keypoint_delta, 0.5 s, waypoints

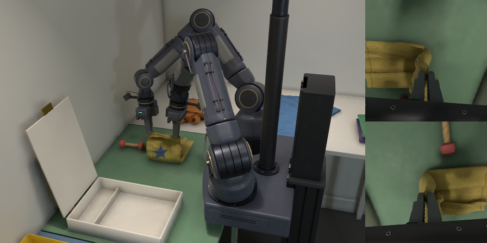R -166 848 1382, 3 99 -12, 34 10 94, 5. L -57 847 1349, -12 99 -7, -30 -10 -95, 4. Base. Camera 984, -2 50 86, 100 3 0

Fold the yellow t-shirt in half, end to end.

R521516570496496487493498478 L522516569497497488494499480 B500500500
